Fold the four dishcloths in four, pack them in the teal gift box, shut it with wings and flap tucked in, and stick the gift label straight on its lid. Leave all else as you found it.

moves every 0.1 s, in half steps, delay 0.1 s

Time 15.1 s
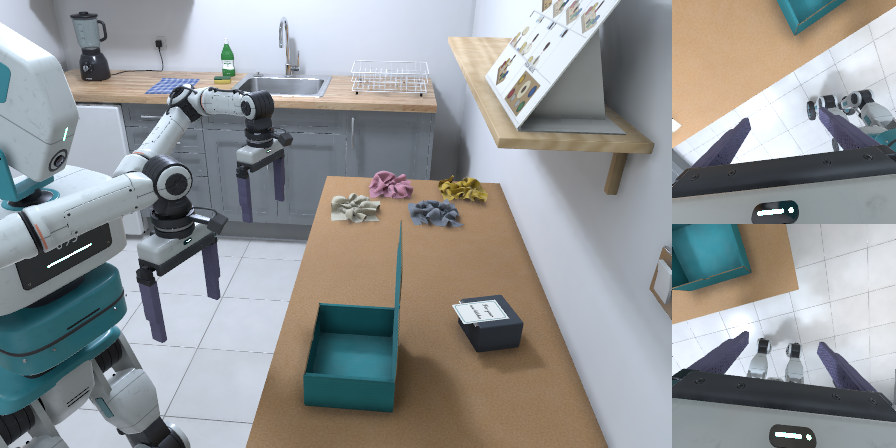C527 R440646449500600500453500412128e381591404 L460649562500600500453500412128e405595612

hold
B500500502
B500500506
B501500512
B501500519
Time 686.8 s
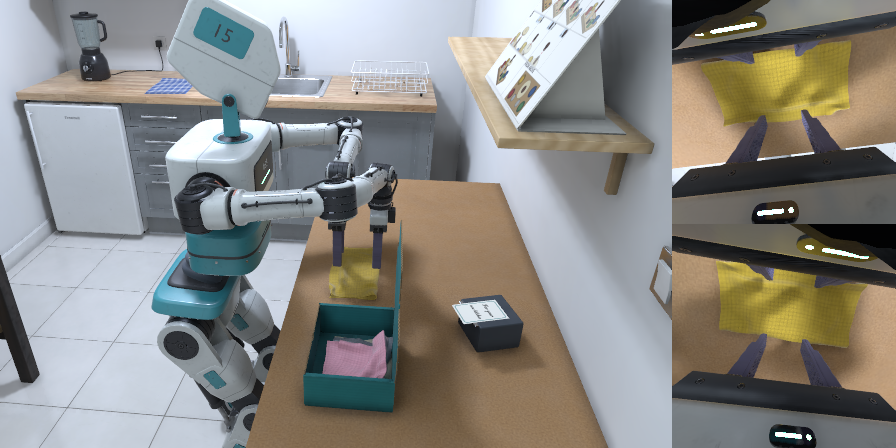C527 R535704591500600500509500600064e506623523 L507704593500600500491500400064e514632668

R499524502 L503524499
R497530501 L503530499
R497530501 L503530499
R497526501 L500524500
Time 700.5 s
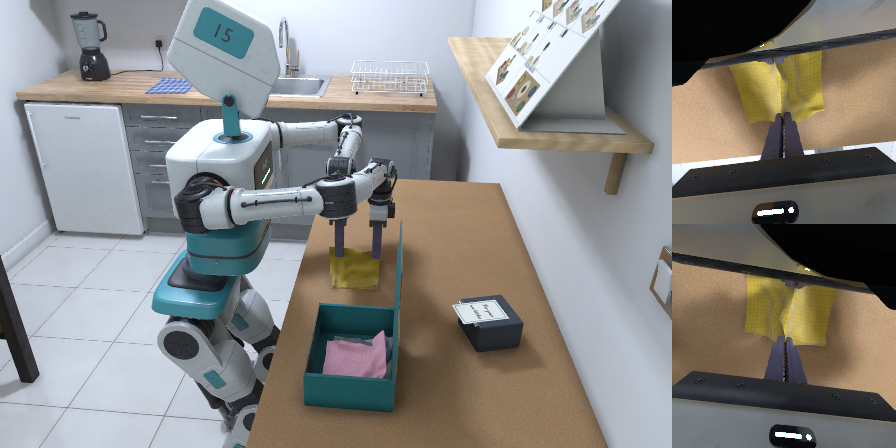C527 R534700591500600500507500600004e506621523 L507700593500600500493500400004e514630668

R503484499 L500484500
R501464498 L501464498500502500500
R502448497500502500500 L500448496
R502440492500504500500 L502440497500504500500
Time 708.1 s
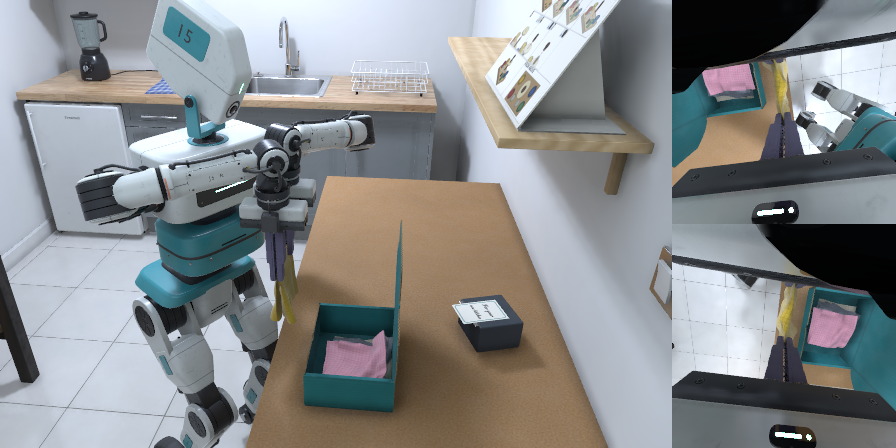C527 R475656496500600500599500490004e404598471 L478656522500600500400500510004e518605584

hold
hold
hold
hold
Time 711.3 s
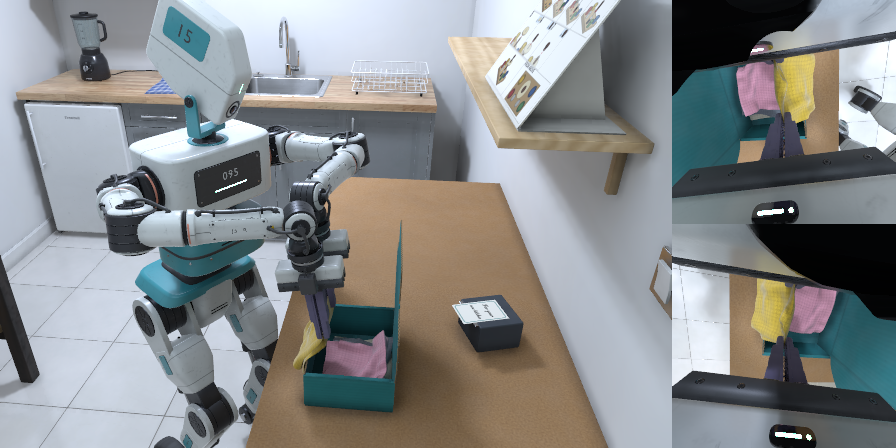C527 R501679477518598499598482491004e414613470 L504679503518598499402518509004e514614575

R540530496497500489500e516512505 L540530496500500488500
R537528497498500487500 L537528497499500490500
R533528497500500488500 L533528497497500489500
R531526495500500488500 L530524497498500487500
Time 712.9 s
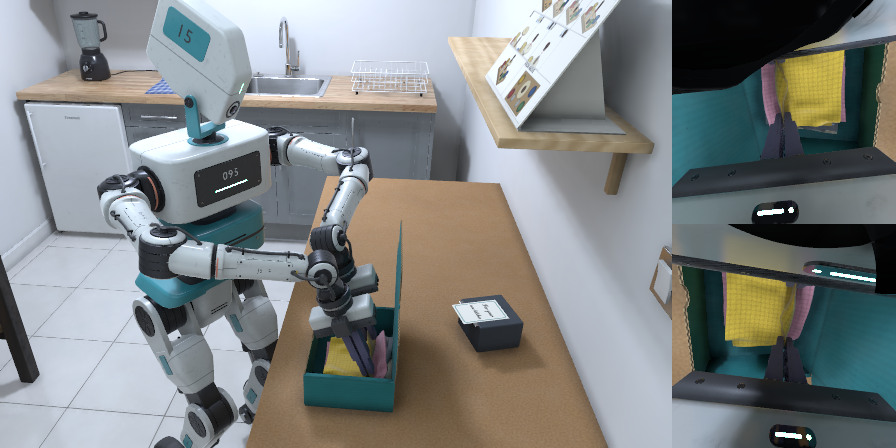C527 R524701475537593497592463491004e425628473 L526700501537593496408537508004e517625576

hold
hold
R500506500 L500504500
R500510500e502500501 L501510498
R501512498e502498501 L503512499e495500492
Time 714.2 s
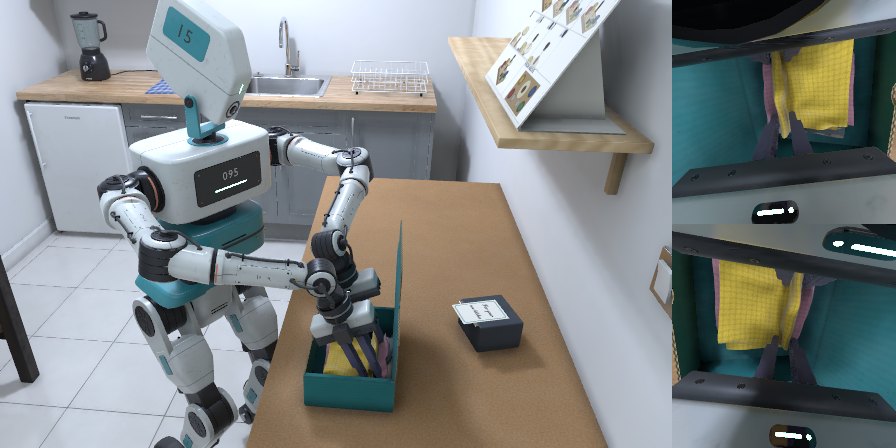C527 R526704474541591498591459492021e424630473 L529702501541591495409541508020e517625576

R507498500499500497500 L507498500
R503492499 L503490499
R494482499500500500500 L497480501
R486470501 L489470503
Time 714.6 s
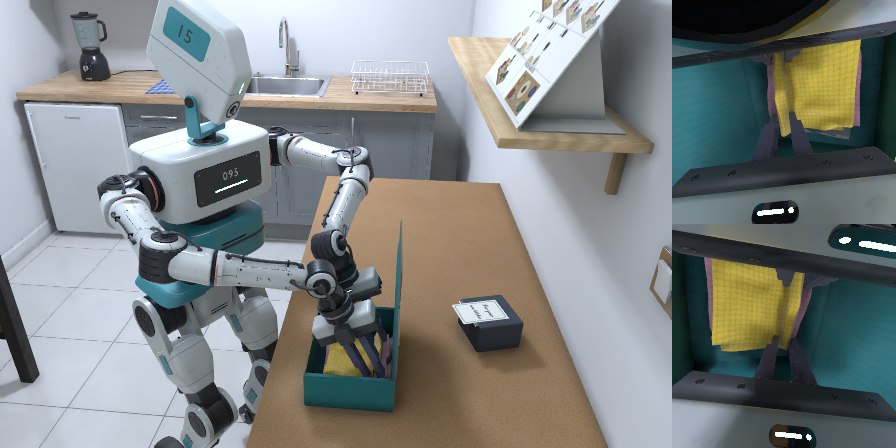C527 R528703474544590498590456492021e424630473 L531701501543590494410543508020e517624576

R482462503501500503500 L483462504501500503500
R480458502501500506500 L482456503501500506500
R477456503501500506503 L481456505501500506500
R474458505502500508500 L479458508500500507500
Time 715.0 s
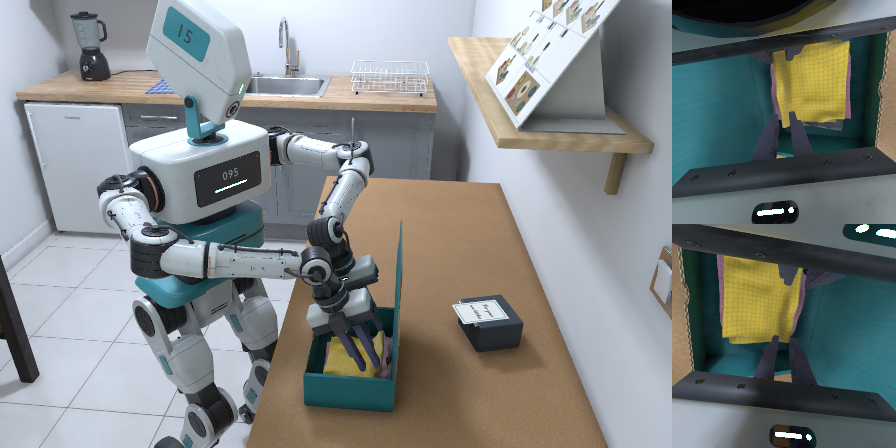C527 R524695474542591498590458492021e421626471 L528693501541591494409542508020e517621577

R471456506503500511506e491466499 L476458513499500509500e506472513
R466454510503498514500 L470458519499502513500
R462452512505498515503 L466454521500502516500
R459450513507498519500 L464456525497500520500
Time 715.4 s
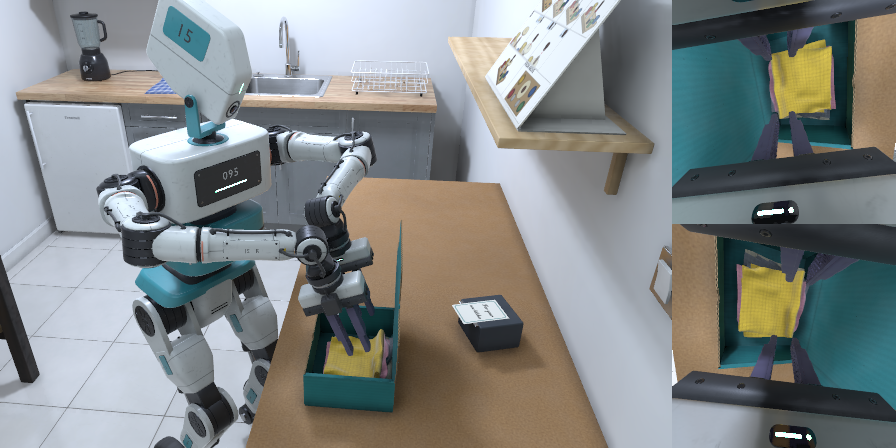C527 R518685476535594500593465491027e419619471 L522684504535594494407535508020e519615580

R459452513506498520503 L463458526497500520500
R461456514507498519500 L465462526497502520500
R465462511507500516504 L468466525498502518500
R471470508505500515500 L474474519499500513500
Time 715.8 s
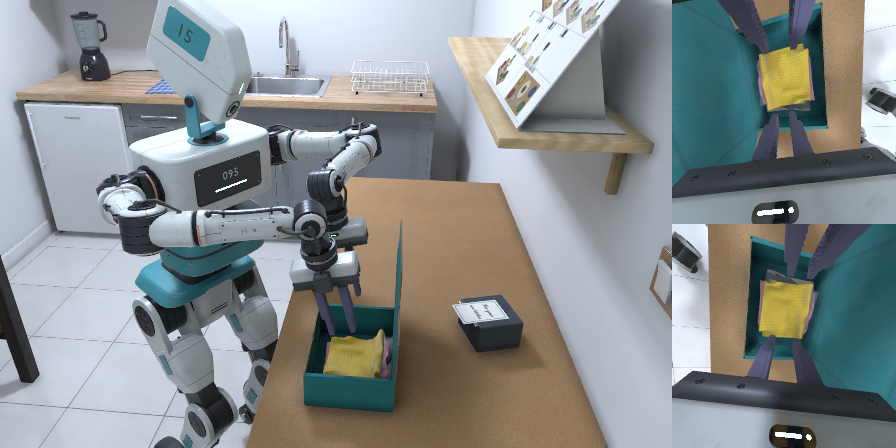C527 R509675478522597505597478491033e419614472 L514674509521597491403522509020e523612587

R481478507503500511500 L483482513498500511500
R490490505 L491490506
hold
L500500500502500501500
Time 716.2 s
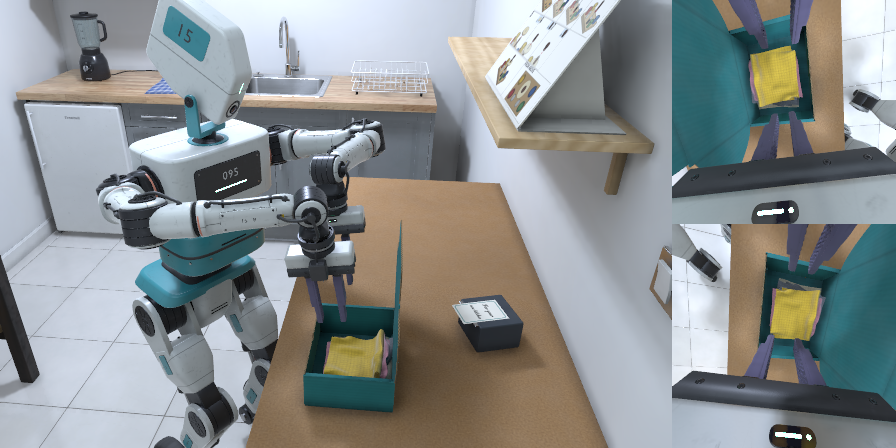C527 R504670480515599507599486491037e419611473 L510670513513599490401514509020e525611590

L500500500
hold
hold
hold
R488496504502502501500e488490497 L498496511500504500500
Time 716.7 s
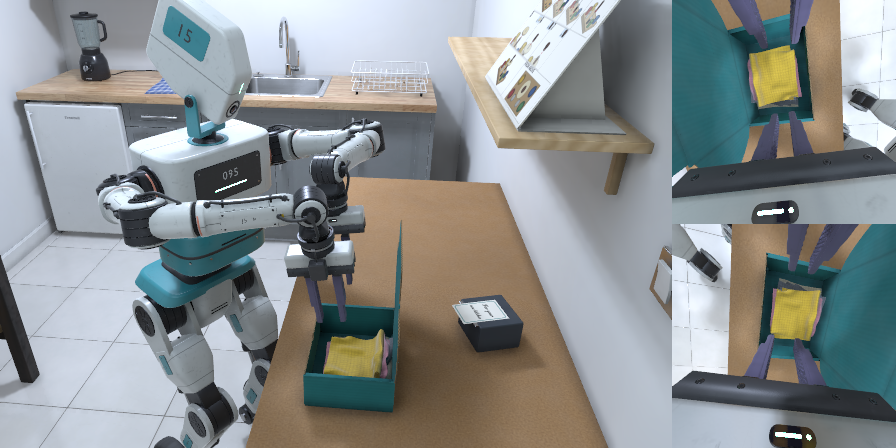C527 R504670480515599507599486491037e419611473 L510670513513599490401514509020e525611590

R475492510501506503500 L497492524502506501503e508488521
R465486516499510502500 L494486536502510501500e513490529
R458484519498512503500 L491484541503512502504e513492532
R451480522500514504500 L491482549503514502500
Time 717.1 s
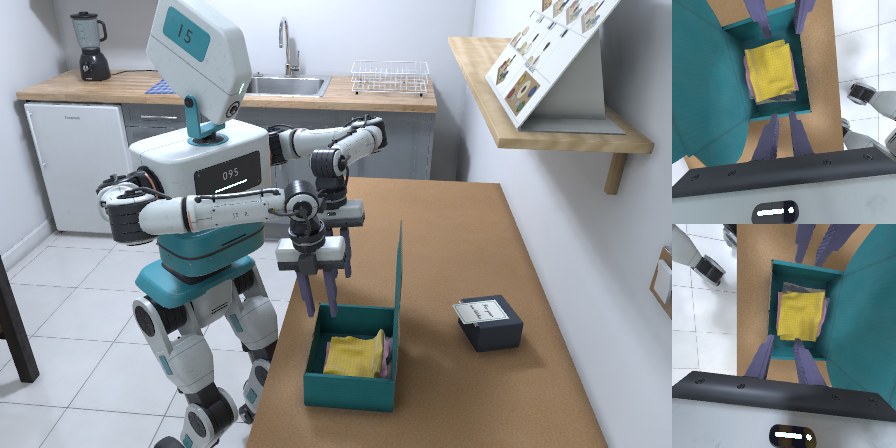C527 R498668483514599506598487485037e415609471 L509668518512599490402513515020e526610594

R445478525501516506500 L491478553503516502506
R439476526501518506500 L489478559505516503500
R437476527499518506500 L489476564505518503507
R433476529499518506500e456476494 L489474564505518503500
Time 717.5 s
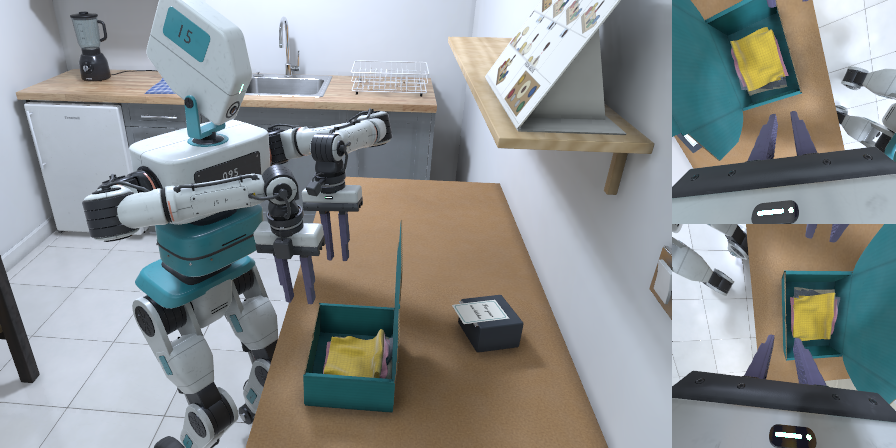C527 R486663488512599504596490473037e407605469 L507663530509599492404511527027e530608603

R432474531500518507500e455474496 L489474568507518504500
R429474532500520507500e457478497 L488474570507520504500
R429474532500520507500e458480500 L488474570505520503500
R432474531500520507500 L487474567505520503500
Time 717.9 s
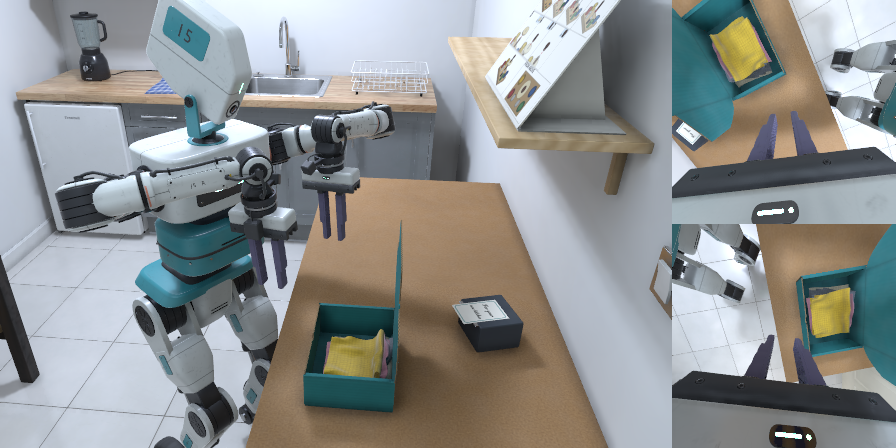C527 R471658495508600502591493459037e397600468 L504657545506600494409508541027e533607614

R432474531500520507500 L488474565507520504504
R436474529501518506500 L489476564507518504500e500486547
R438476528501516506500 L491476560505516503505e494474552
R444478527501516506500 L489478556505516503500e495482546
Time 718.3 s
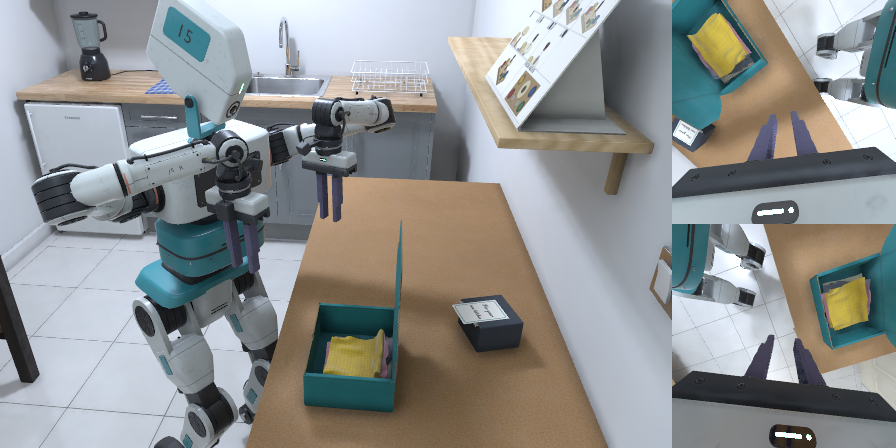C527 R456652501505600501584496446037e387597468 L501652560503600497416504554032e534605625

R449480522499516506500 L490480550503514502500
R455482519500512504500 L493484542503512502500
R463486517500510504497 L494486536503510502500
R471490513501508503500 L495490527503508502500e496494521
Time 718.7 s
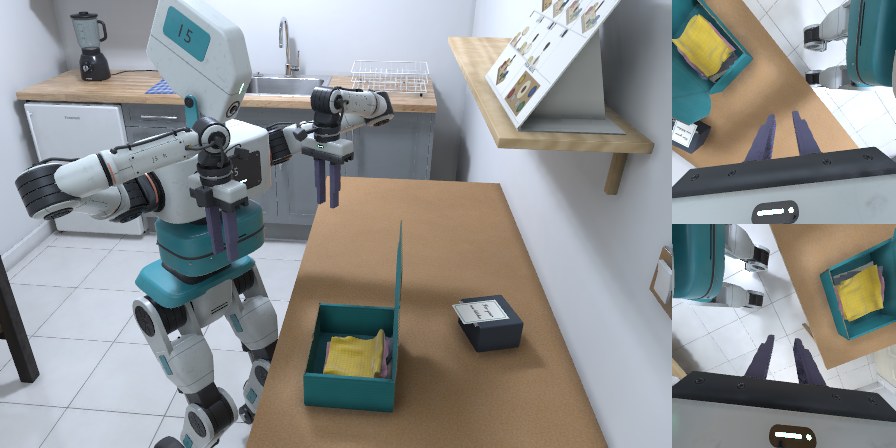C527 R445648506502600500578499438037e381594469 L500648570501600498422501562032e533603634

R480492509501506503500 L497492520502506501503e494490517
R491496504 L498496511e496494510
hold
hold
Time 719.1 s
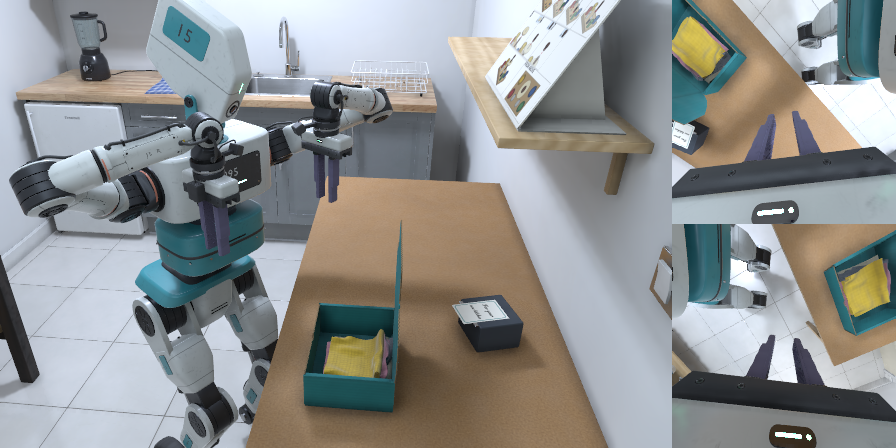C527 R442646508500600500576499435034e378593469 L499646574500600499424501565034e532602638

R500500500
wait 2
B499500500
B490500500
B477500500
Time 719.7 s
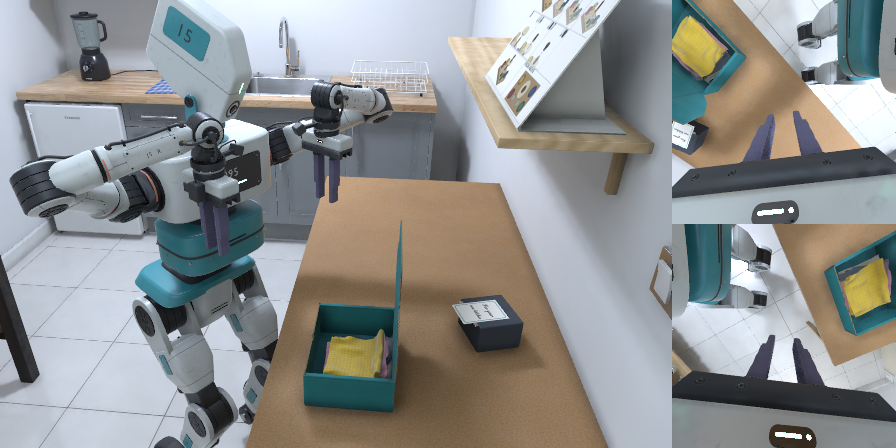C527 R442646508500600500576500435034e379593469 L499646574500600499424500565035e532602638

B467500501
L495498504501500498500 B468500501
L500500500 B480500500
B494500497
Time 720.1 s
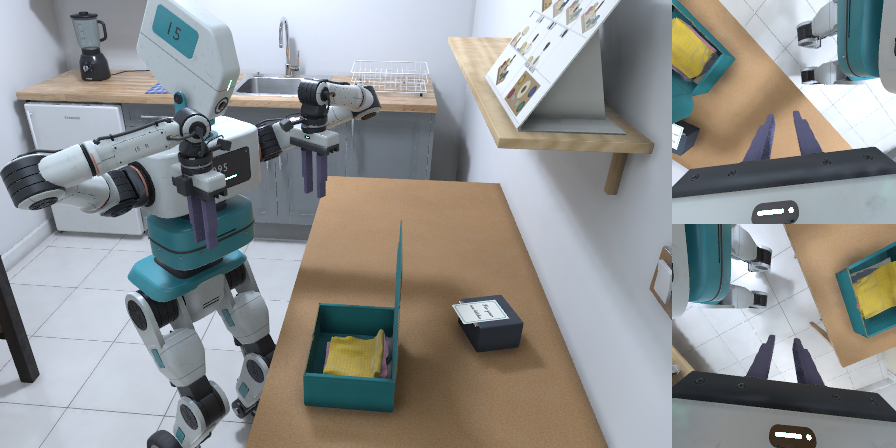C527 R433646516500600500576500435034e370593477 L489646582500600500424501565035e523602645

B502500490
B502500480
R497500501 B501500470
B500500460
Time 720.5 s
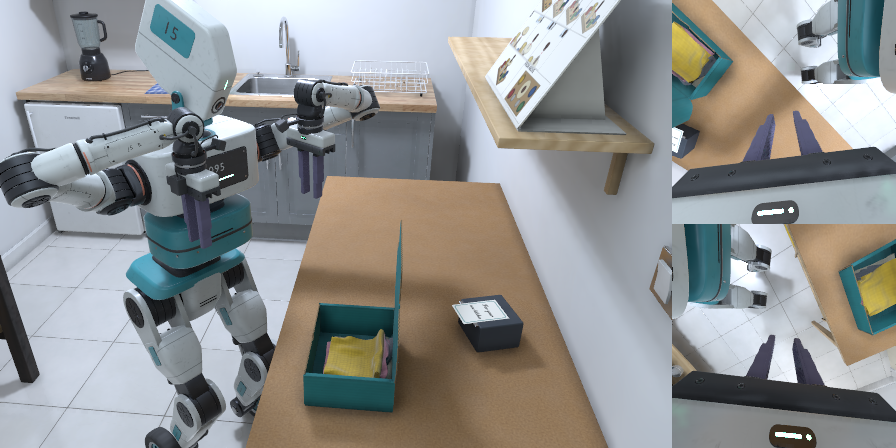C527 R430646515500600500574500433034e365593479 L489647580500600500426500567035e523602642

B500500452
L499500497 B500500444
R498500499 B500500437
B499500432
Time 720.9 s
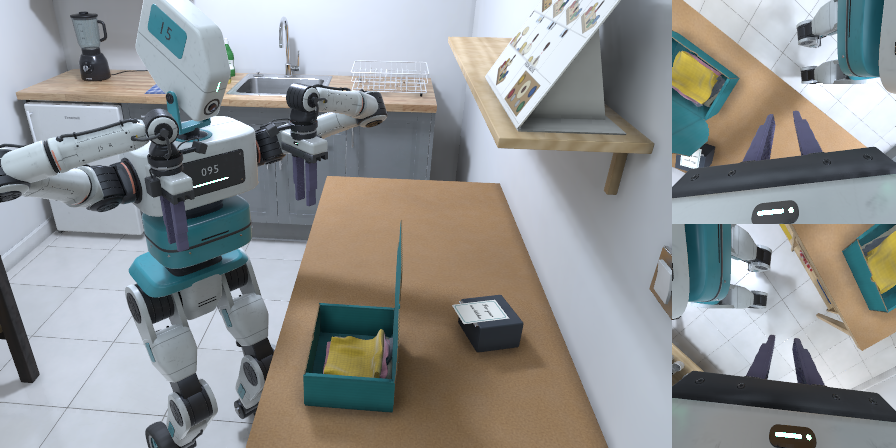C527 R417646512500600500564500423034e348593485 L485646568500600500436500577035e528602624

B499500427
R499500502 B500500423
B500500421
B500500421
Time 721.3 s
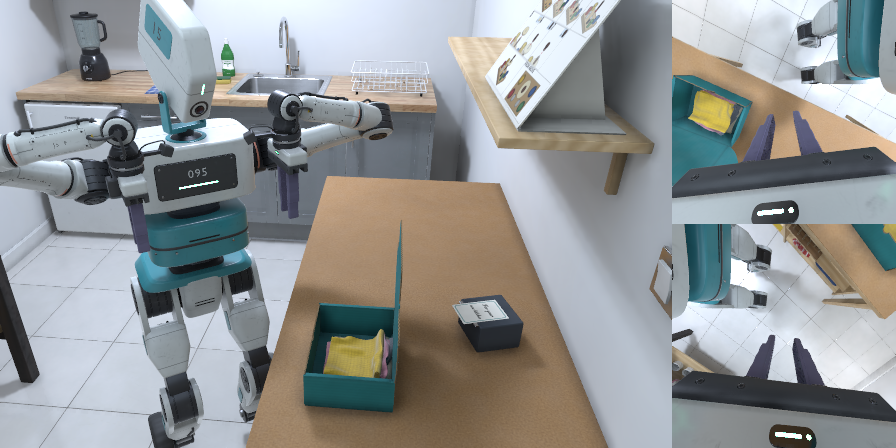C527 R397646511500600500545500411034e324593500 L475646550500600500455500589035e530602596

L500500500 B500500421
B500500422
B500500425
B500500430
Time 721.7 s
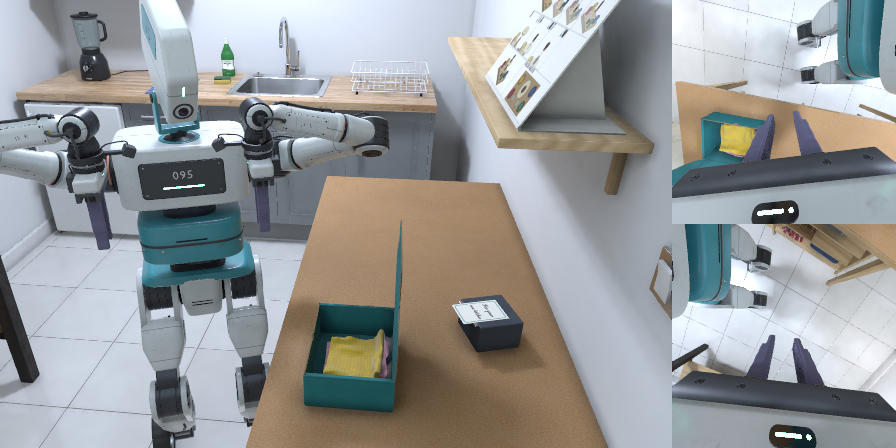C527 R376647515500600500522500402034e302594522 L461646534500600500478500597035e525602565

B500500436
B500500442
B500500449
B500500457
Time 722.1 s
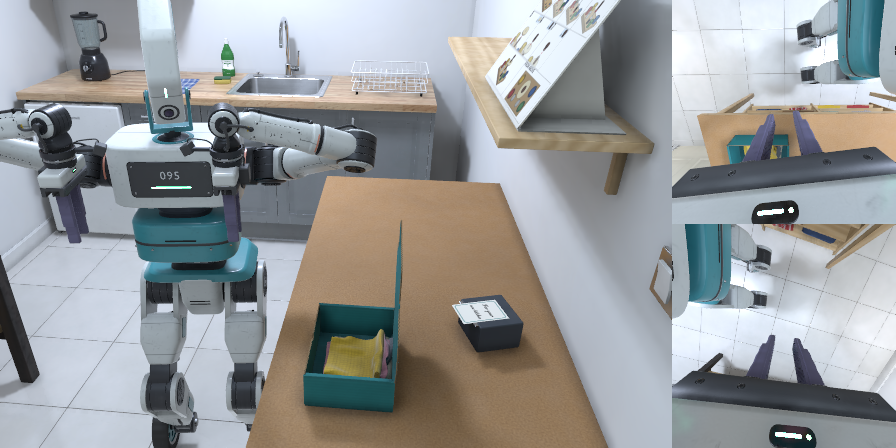C527 R359647522500600500502500400034e288594543 L446646523501600500498500600035e516602541

L502500501 B500500466
B500500476
R501500498 B500500486
L502500501 B501500495
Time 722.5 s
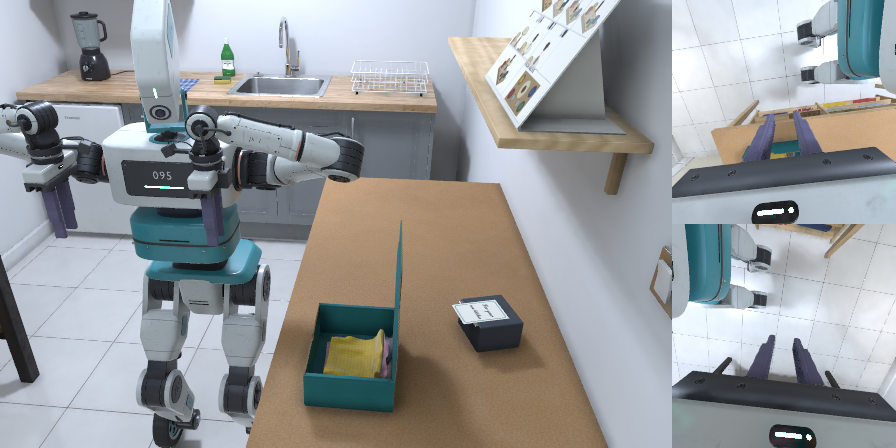C527 R351647527500600500491500400034e283594556 L438646519501600500509500600035e509602529

R503500499 B507500500
B516500501
B527500500
B537500499
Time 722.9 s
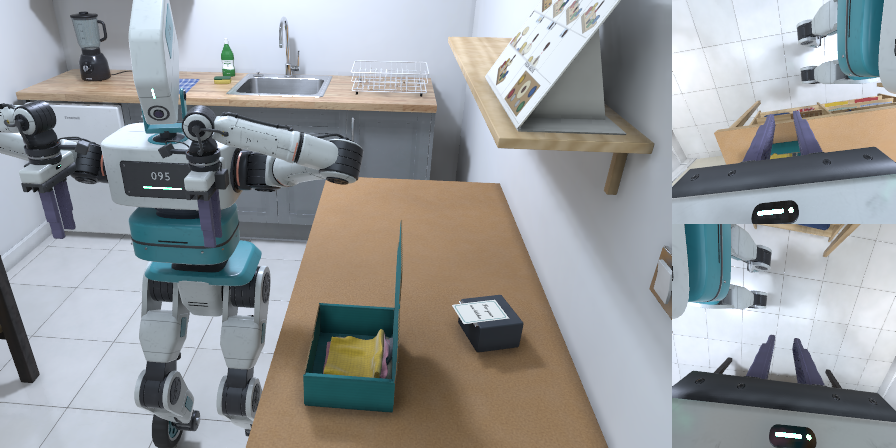C527 R350646524500600499491499400034e282593553 L437646516500600499509501600035e508602525

B545500499
B552500499
B558500499
B562500499
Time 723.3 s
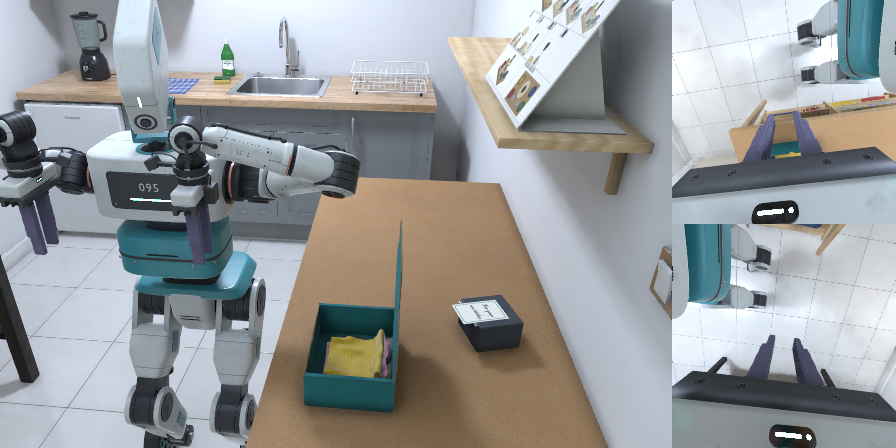C527 R348646505500600500490500400034e280593535 L435646497500600500510500600035e506602506

B565500499
B567500499
B567500499
B565500499
